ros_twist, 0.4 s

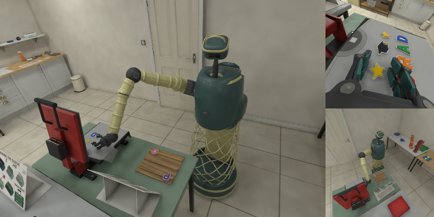R 833 -620 158, 15 -78 -61, -98 -19 0, 54. Base. Camera 1267 528 1149, -61 -57 -55, -62 78 -11

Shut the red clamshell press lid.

twist: {linear: {x: -0.007, y: -0.002, z: 0.189}, angular: {x: 0.02, y: -0.09, z: 0.01}}
gripper: {position: 0.054}
cmd_vel: {linear: {x: 0.000, y: 0.000}, angular: {z: 0.000}}
